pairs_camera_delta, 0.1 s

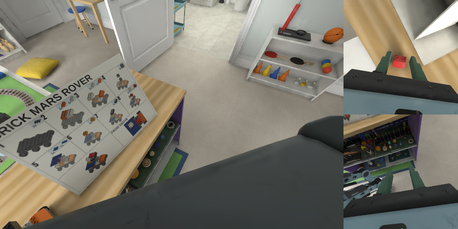R 349 121 428, -62 7 78, 53 -69 49, 41. L -496 108 548, 61 26 75, 32 78 -53, 46. Base. Camera 547, 0 -57 -82

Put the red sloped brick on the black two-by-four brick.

L: position x=-1 y=+6 z=+7 rotation rx=+0.0 ry=+0.2 rz=+0.3 grip=-2 | base forward=+0 left=+0 turn_left=+0.0
